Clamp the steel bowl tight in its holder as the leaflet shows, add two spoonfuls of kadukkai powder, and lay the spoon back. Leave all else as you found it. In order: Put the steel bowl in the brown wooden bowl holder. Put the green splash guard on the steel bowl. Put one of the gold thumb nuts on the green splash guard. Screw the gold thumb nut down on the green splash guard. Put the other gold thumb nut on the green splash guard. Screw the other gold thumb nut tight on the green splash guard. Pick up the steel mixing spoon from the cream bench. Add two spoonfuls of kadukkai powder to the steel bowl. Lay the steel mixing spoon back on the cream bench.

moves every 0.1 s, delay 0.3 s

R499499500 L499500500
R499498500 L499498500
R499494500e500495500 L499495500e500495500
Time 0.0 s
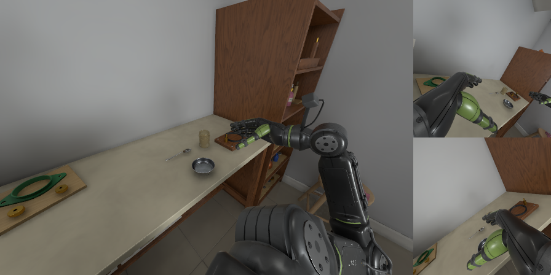C530 R524555349407537506504494600096t515488623i521606624m504606625r487607622l472604602e589605289 L413546266575535556549526417096t515512623i521394624m504394625r487393622l472396602e401607193 E443530

R499489499e500489499 L498490499e501490499
R498484499e500485499 L498485499e501485499
R498480500e500481500 L498481500e500481500
R499476500e501477502 L499476500e499477501
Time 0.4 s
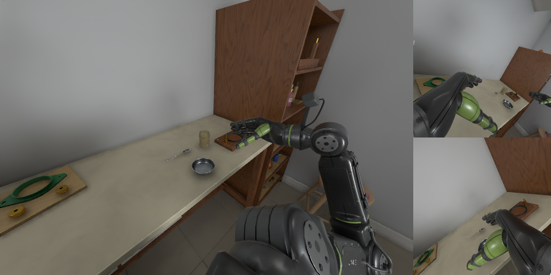C530 R524555349407537506504494600096t515488623i521606624m504606625r487607622l472604602e589605289 L413545266575535556549526417096t515512623i521394624m504394625r487393622l472396602e401607193 E443530

R499473500e502475503 L499474500e497475501
R499476500e501477502 L499476500e499477501
R499477499e500478501 L498478499e499478500
R499478499e500479501 L498478499e500479500
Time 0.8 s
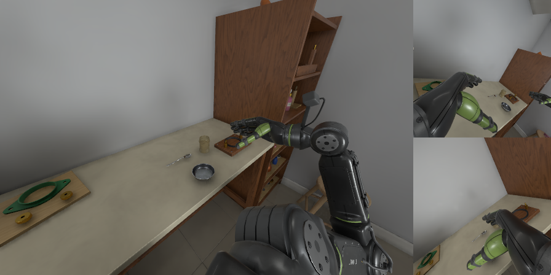C530 R524553349407537506504494600096t515488623i521606624m504606625r487607622l472604602e590604290 L413544266575535556549526417096t515512623i521394624m504394625r487393622l472396602e400606194 E443530

R498479499e500480500 L499480499e500480500
R498479500e500480500 L499480500e500480500
R499480500e500480499 L499480500e501480500
R499479500e500480500 L499479500e500479500
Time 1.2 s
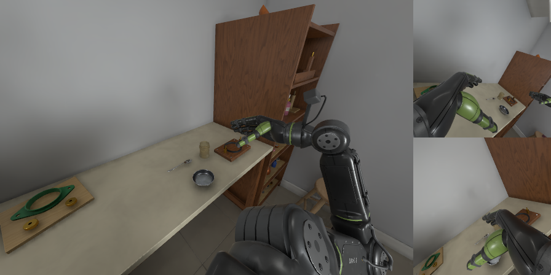C530 R524553349407537506504494600096t515488623i521606624m504606625r487607622l472604602e590604290 L413544266575535556549526417096t515512623i521394624m504394625r487393622l472396602e400605194 E443530

R499479499e500480500 L499480499e500480500
R499480499e499481500 L499481499e501481500
R499480499e499480500 L499480499e501480500
R499478500e500479500 L499478500e500479500
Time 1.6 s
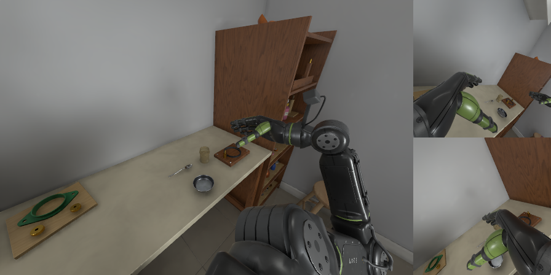C530 R524553349407537506504494600096t515488623i521606624m504606625r487607622l472604602e590604290 L413544266575535556549526417096t515512623i521394624m504394625r487393622l472396602e400605194 E443530

R499478500e500478500 L499478500e500479500
R499479499e500479499 L499479499e500480499
R499480499e500480499 L499480499e501481499
R499479499e500480500 L499480499e501480500
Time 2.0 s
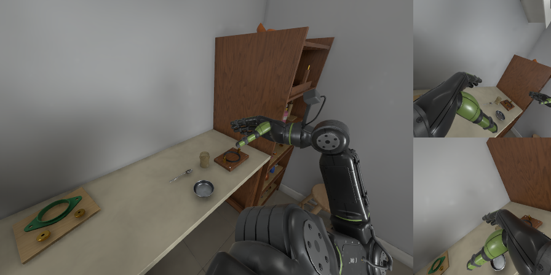C530 R524553349407537506504494600096t515488623i521606624m504606625r487607622l472604602e590604290 L413544266575535556549526417096t515512623i521394624m504394625r487393622l472396602e400605194 E443530

R499478499e500479501 L499479499e500480500
R499478499e500480501 L499479499e500480500
R499479499e500480500 L499480499e500480500
R499482500e499482498 L499482499e502482499
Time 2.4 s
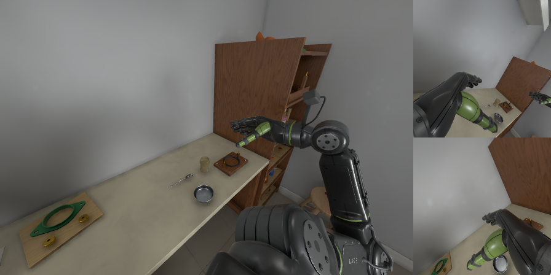C530 R524553349407537506504494600096t515488623i521606624m504606625r487607622l472604602e590605290 L413544266575535556549526417096t515512623i521394624m504394625r487393622l472396602e400607194 E443530

R499486499e497485495 L499486499e504485498
R499491499e498491496 L499491499e503491499
R500495499 Le501497500
R500498499
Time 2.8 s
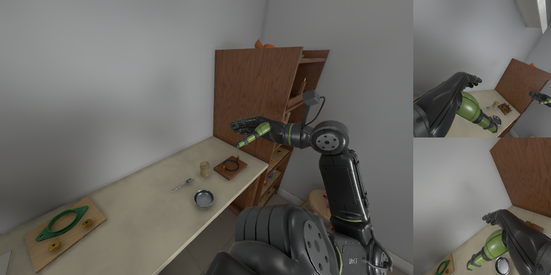C530 R524555349407537505504494600096t515488623i521606624m504606625r487607622l472604602e589605289 L413545265575535556549526417096t515512623i521394624m504394625r487393622l472396602e401606193 E443530

hold
hold
hold
B500499499
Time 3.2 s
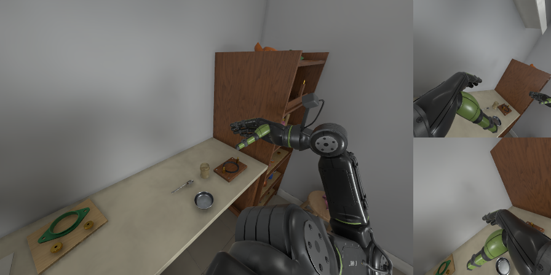C530 R524555349407537506504494600096t515488623i521606624m504606625r487607622l472604602e589605289 L413546265575535556549526417096t515512623i521394624m504394625r487393622l472396602e401607193 E443530

B499495493
B498487482
B497477470
B496468459
B495460449
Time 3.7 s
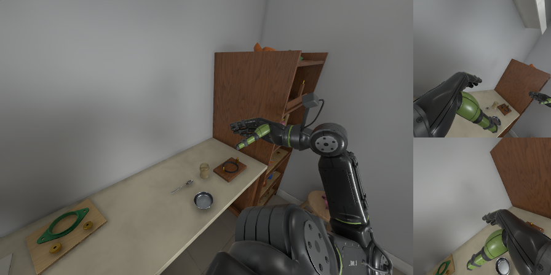C530 R524555349407537506504494600096t515488623i521606624m504606625r487607622l472604602e592605290 L413546266575535556549526417096t515512623i521394624m504394625r487393622l472396602e402607196 E443530

B493453439
B492448432
B490445427
B490443424
